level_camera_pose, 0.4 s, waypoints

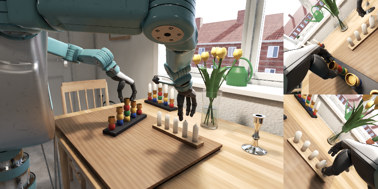R 173 244 690, 0 100 0, 67 0 74, 52, tips 15 13 124, 24 80 125, 6 80 125. L -72 219 852, 0 100 -1, -81 0 -59, 35, tips 15 -22 124, 24 -72 125, 7 -72 125. Base. Camera 374, 0 23 97, 100 0 0
R543561423500600500567500574052t500500500i500500500m500500500 L482555463500600499419500441035t500500500i500500500m500500500 B500500500

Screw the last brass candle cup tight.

R543561422500600500567500574052m500501500 L482555463500600500458500409035
